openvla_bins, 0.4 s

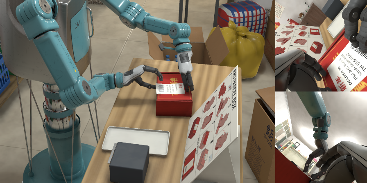R 78 -41 1737, 88 42 22, 47 -72 -51, 34, tips 15 20 125, 21 69 125, 4 69 126. L 201 -22 1716, 23 83 51, -4 -51 86, 26, tips 13 -26 124, 21 -67 125, 4 -67 125. Base. Camera 1020, 0 -83 -55

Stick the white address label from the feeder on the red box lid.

135 124 125 128 128 128 52 128 130 128 128 128 128 128 128 128 128 128 128 128 128 128 23 127 116 126 128 135 126 128 131 127 128 128 128
